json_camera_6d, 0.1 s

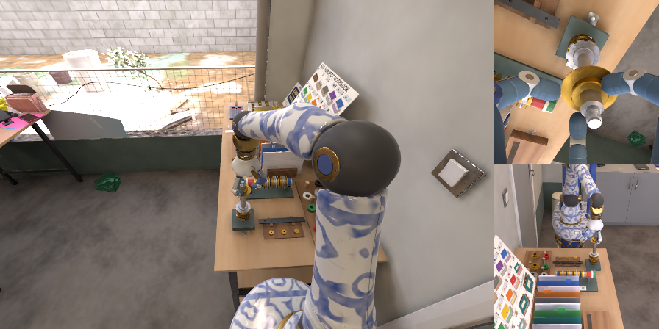R -5 80 698, -1 74 67, -100 -3 1, 40, tips 0 -25 131, 30 17 134, -21 14 131. Base. Camera 735, 0 -74 -68
{"arm": {"position": [-0.005, 0.080, 0.698], "rotation": [-0.028, 0.671, -0.741, -1.000, -0.027, 0.013], "gripper": 0.040, "thumb": [0.000, -0.025, 0.131], "index": [0.030, 0.017, 0.134], "middle": [-0.021, 0.014, 0.131]}, "base": [0.000, 0.000, 0.000]}

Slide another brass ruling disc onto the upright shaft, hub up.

{"arm": {"position": [-0.001, 0.085, 0.704], "rotation": [-0.028, 0.676, -0.736, -0.994, -0.097, -0.052], "gripper": 0.040, "thumb": [0.000, -0.028, 0.131], "index": [0.024, 0.014, 0.130], "middle": [-0.024, 0.015, 0.131]}, "base": [0.000, 0.000, 0.000]}
